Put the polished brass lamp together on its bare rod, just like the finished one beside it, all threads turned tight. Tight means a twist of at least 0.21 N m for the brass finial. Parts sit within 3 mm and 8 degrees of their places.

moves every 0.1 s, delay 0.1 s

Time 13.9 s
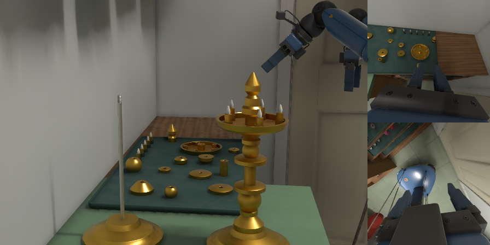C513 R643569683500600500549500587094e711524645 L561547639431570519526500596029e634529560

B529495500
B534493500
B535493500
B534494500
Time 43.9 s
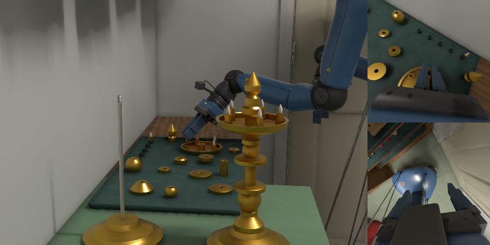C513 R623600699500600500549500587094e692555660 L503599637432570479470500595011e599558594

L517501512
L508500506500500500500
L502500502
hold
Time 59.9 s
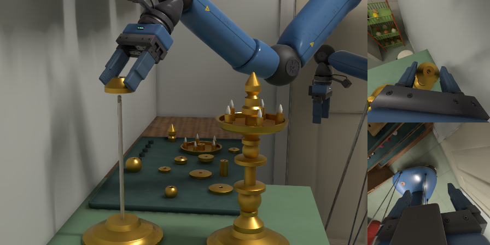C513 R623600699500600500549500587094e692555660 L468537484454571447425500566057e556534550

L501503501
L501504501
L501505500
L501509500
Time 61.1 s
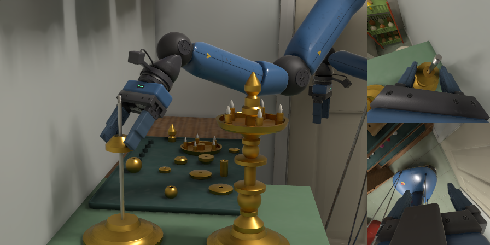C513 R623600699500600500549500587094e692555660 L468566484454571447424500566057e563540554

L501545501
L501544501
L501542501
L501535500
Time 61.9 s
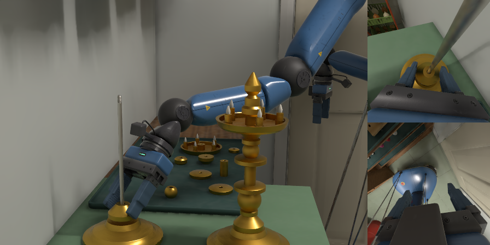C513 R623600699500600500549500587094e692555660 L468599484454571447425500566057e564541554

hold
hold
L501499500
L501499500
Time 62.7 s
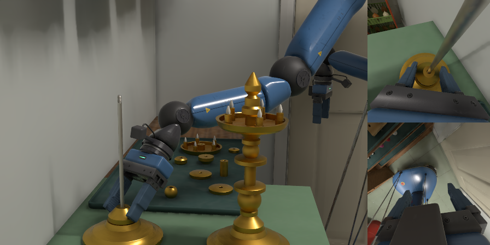C513 R623600699500600500549500587094e692555660 L468600484453571447425500566057e563541554

L504498500
L505498500
L506498500
L507498500
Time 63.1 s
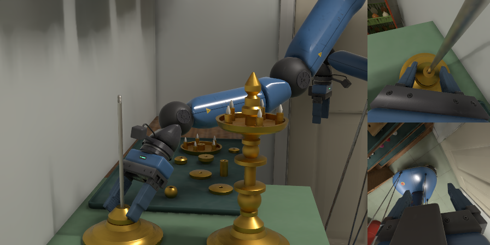C513 R623601699500600500549500587094e692555660 L468600484453570447425500566057e564541554

L509498500
L511498500
L513498499
L514499499
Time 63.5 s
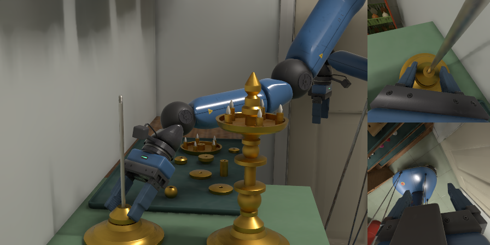C513 R623601699500600500549500587094e692555660 L469600484452570447425499566057e566543555

L514500499
L515500498
L515500498
L516500498
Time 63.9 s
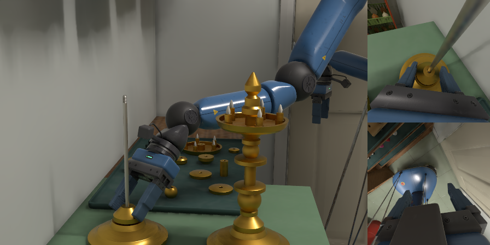C513 R623601699500600500549500587094e692555660 L471600484451570447425499567057e568544556

L516500497
L516500497
L517500497
L517500496
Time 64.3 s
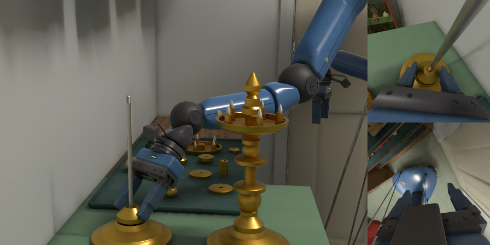C513 R623601699500600500549500587094e692555660 L473600484451570447425499567057e570546556

L517501496
L517500496
L517500496
L516500496
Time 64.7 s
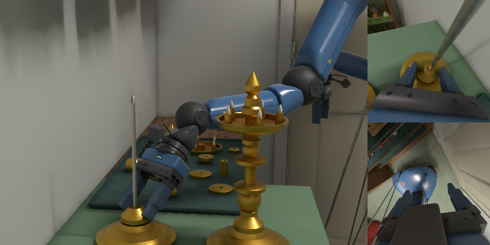C513 R623601699500600500549500587094e692555660 L476600484451570448426498567057e572547557

L515501496
L513501495500498498515
hold
L510500496
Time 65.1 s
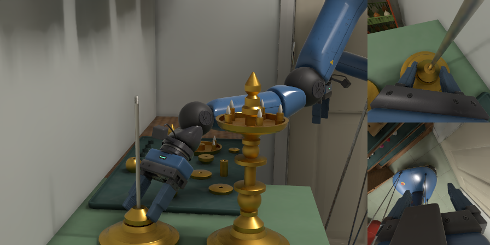C513 R623601699500600500549500587094e692555660 L478600483452570448425499567063e574548557

hold
hold
hold
hold
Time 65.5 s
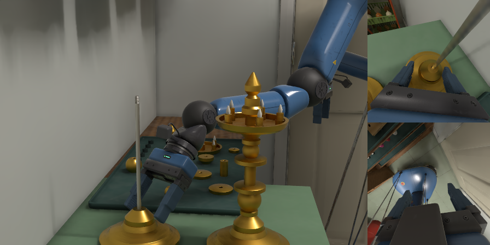C513 R623601699500600500549500587094e692555660 L480599483452570447425499566072e574548557

hold
L502502499
hold
L497502500
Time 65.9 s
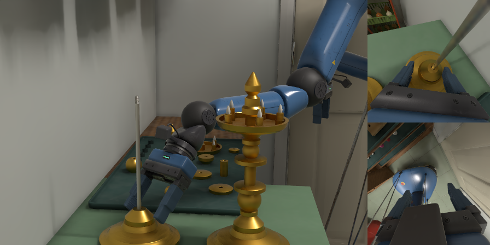C513 R623601699500600500549500587094e692555660 L480600483453570447425499566072e574548557

L493502501
L492501500
L494501498
hold
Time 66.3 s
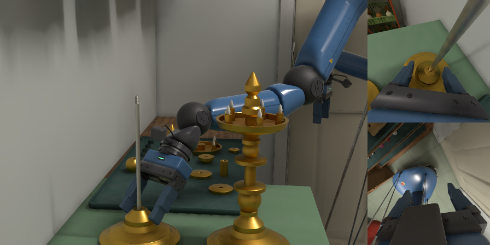C513 R623601699500600500549500587094e692555660 L477600483453571447425500566072e572547556

L499499500
hold
L500500500500500500468
hold
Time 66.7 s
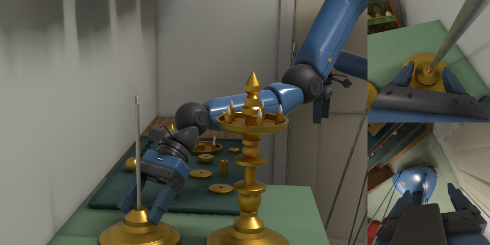C513 R623600699500600500549500587094e692555660 L476600483453571447425500566072e571546556

hold
hold
hold
hold
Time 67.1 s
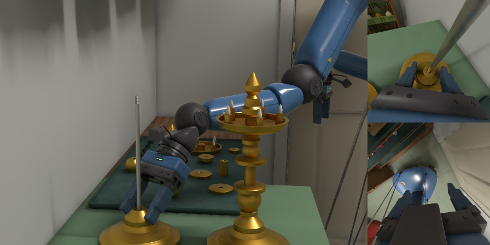C513 R623600699500600500549500587094e692555660 L476600482453571447425500566058e571546556

hold
L502499499
L504499497
L506499496
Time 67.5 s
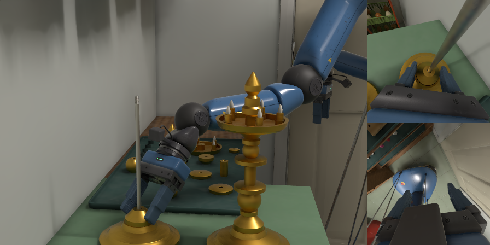C513 R623601699500600500549500587094e692555660 L476600482453571447425500566058e571546556

L508499495
L510499494
L511499494
L511499494
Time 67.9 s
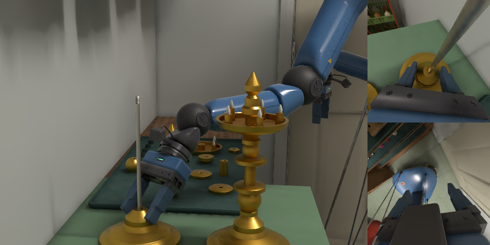C513 R623601699500600500550500587094e692555660 L477601482452570448426499567058e572547556

L509499494499499499514
hold
hold
L505499497500499499500
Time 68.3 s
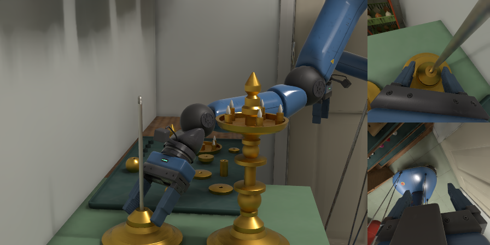C513 R623601699500600500549500587094e692555660 L479600481452570447425499566073e573547555

hold
hold
hold
L505497506
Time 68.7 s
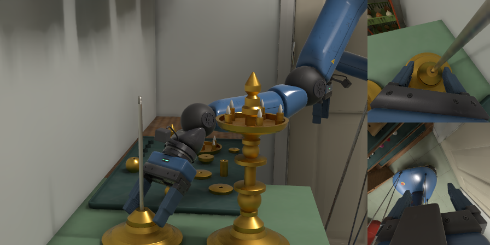C513 R623601699500600500549500587094e692555660 L479600481453571447425499566072e573547556

L508494515
L515490525
L520488534500501500482
L517491546500503500500
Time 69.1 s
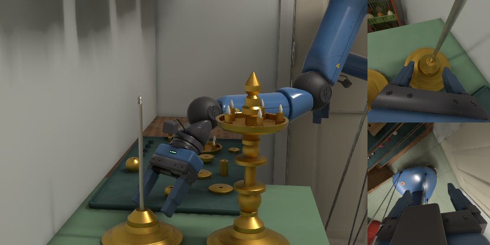C513 R623600699500600500549500587094e692555660 L484597489453571447425500566072e578551560

L510496554500505500500
L503500558500506500500
L499502560500507500500
L497503561500507500500
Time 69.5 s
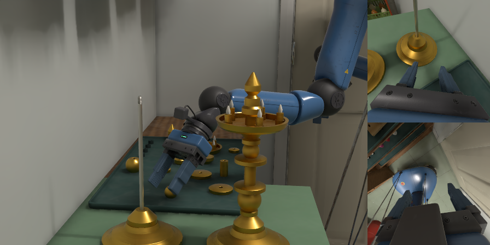C513 R623601699500600500549500587094e692555660 L488596516448570451431500573054e592558574

L497504561500507500500
L497503561500508500500
L498503561500508500500
L498504561500508500500
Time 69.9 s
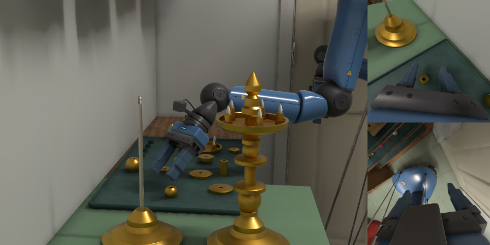C513 R623601699500600500549500587094e692555660 L486597543443570457440500580054e599559580

L497503561501508500500
L497503560501508500500
L498503558500507500500
L498503553500505500500
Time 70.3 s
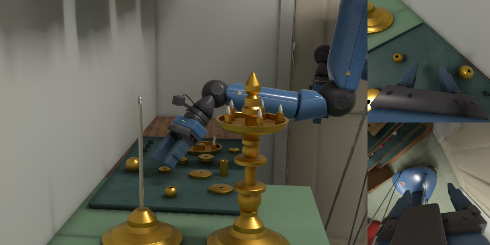C513 R623600699500600500549500587094e692555660 L485599569439570463449500586054e601559583

L498503544501504500500
L498502532501503499500
L499501520
L500500509500501500500
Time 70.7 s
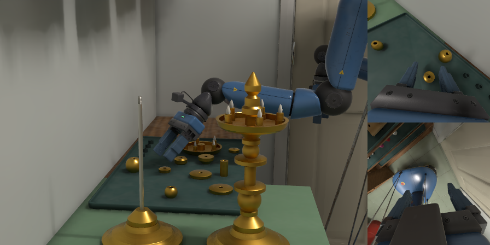C513 R623601699500600500549500587094e692555660 L484599584438571466452500588054e598559585

hold
L500500500
hold
L500501500
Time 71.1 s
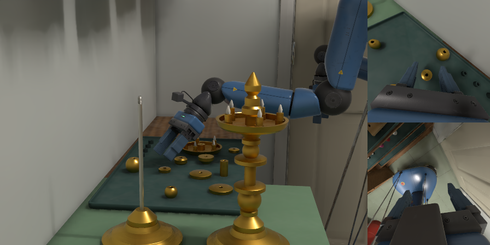C513 R623600699500600500549500587094e692555660 L485600585438571466453500588054e599559585

L500509500
L500518500
L499521500
L499518500
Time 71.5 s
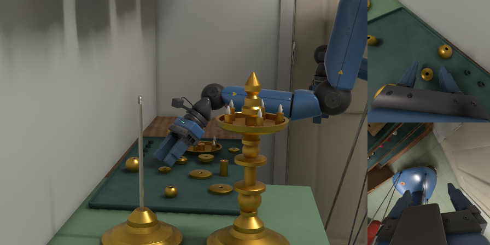C513 R623601699500600500549500587094e692555660 L484605585438571466453500588054e599559585

L500510500
hold
L501500500
L501500500500500500468
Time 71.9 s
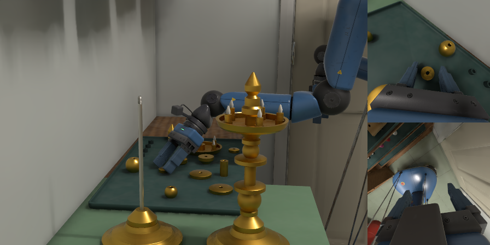C513 R623600699500600500549500587094e692555660 L484609585438571466453500588054e598559585

hold
hold
hold
L500500500
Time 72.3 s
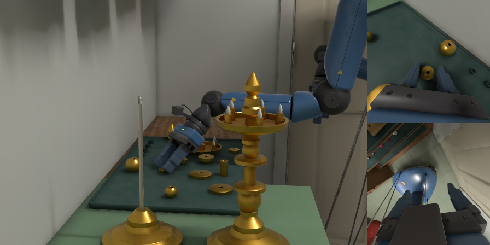C513 R623601699500600500549500587094e692555660 L484609585438571466453500588037e598559585

hold
hold
hold
L500491500
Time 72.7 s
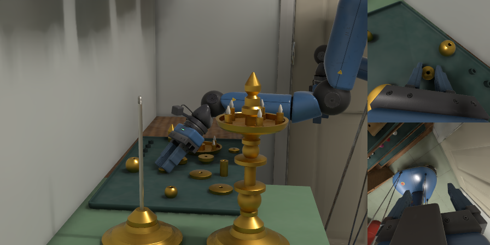C513 R623600699500600500549500587094e692555660 L484609585438570466453500588033e598559585

L500480499
L499467494500499500500
L499459487500497500500
L499458473500495500500
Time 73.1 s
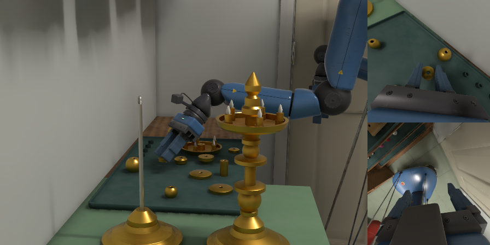C513 R623601699500600500549500587094e692555660 L484596582438571465451500587033e598559585

L499460459500493500500
L499464451500492500500
L499466448500491500500
L499467446499490500500
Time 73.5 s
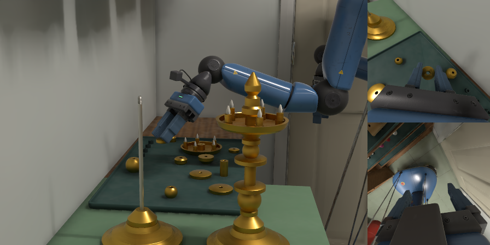C513 R623600699500600500549500587094e692555660 L484580562443571459442500581033e595559583

L499466447499489500500
L499467447500489500500
L499467447500489500500
L499467447499489500500
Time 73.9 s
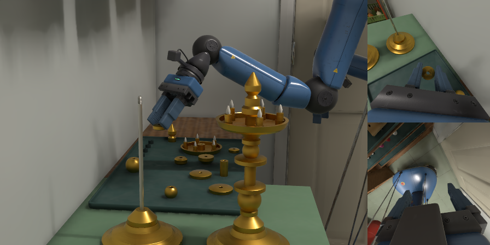C513 R623601699500600500549500587094e692555660 L484565538450571450429500571033e585556578

L499466447499489500500
L499466447500489500500
L499466448500490500500
L499467448500491500500
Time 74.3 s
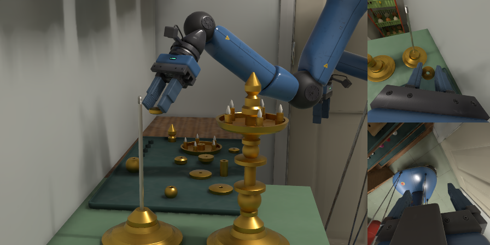C513 R623601699500600500549500587094e692555660 L483550515459571443419500559033e573550569

L499468449499491500500
L499471455499493500500
L500475462500495500500
L500481472500496501500
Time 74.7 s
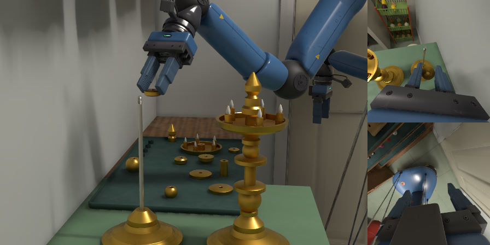C513 R623600699500600500549500587094e692555660 L483539497465571439414500550033e564544561

L500487483
L500494492
L500498498
hold
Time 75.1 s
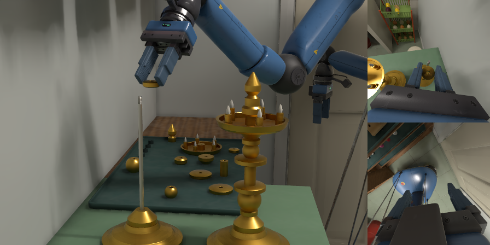C513 R623600699500600500549500587094e692555660 L483535490466571438412500548033e561540556

hold
hold
L496499492
L491500484
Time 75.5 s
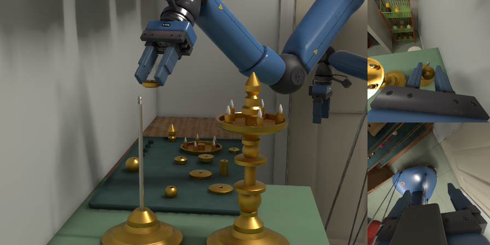C513 R623601699500600500549500587094e692555660 L482535489466571438412500548033e560539555

L489501482
L491502484
L494503490
L498505495
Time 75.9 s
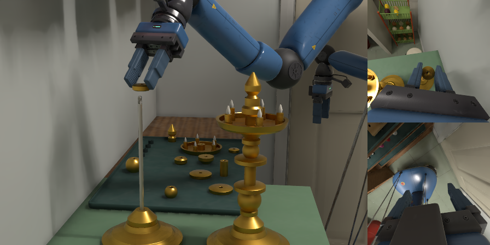C513 R623600699500600500549500587094e692555660 L478536482466571438412500548033e558536552

L500505499
L501505500
L500505500
L500506500
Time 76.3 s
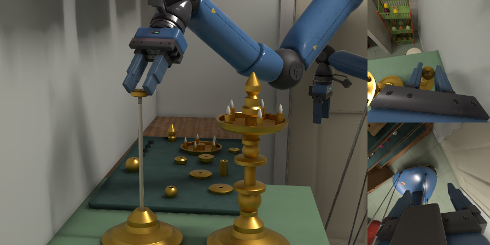C513 R623601699500600500549500587094e692555660 L478538481466571438412500548033e558536552

L500510500
L500517500
L501525500
L501532500
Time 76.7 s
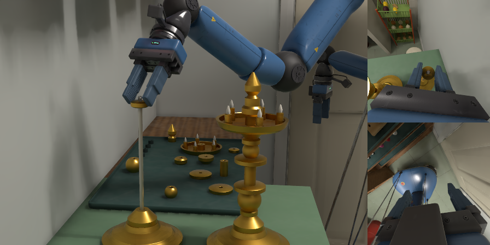C513 R623600699500600500549500587094e692555660 L478546481466571438412500548033e561539553

L500541500
L500546500
L500549501
L500548501
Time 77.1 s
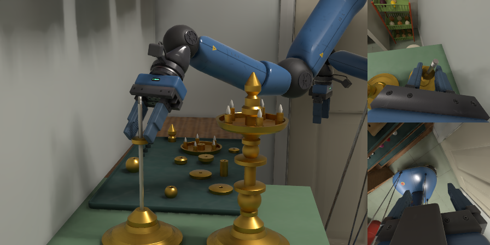C513 R623600699500600500549500587094e692555660 L478566481466571438412500548033e566543556

L500548501
L501546500
L501540500
L500532500
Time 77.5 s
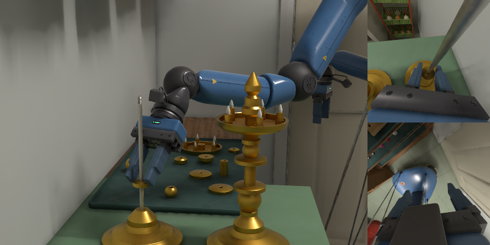C513 R623600699500600500549500587094e692555660 L478586481466571438412500548033e568545557

L500522501
L500514501500500500515
L500507500
L500502500
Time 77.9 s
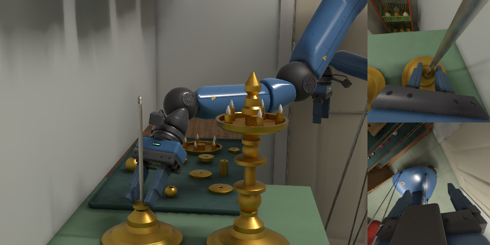C513 R623600699500600500549500587094e692555660 L478594481466571438412500548033e567545557

hold
hold
hold
hold
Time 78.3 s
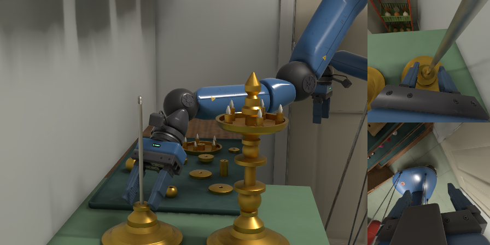C513 R623601699500600500549500587094e692555660 L478594481466571438412500548048e567544557

hold
L505496507
L509492517
L511489529500501500500
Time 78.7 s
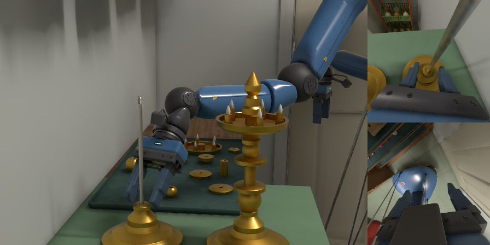C513 R623600699500600500549500587094e692555660 L480592485466571438412500548048e570547559

L510486540500503500518
L503488551500506500500
L494491558500508500500
L489494560500509500500
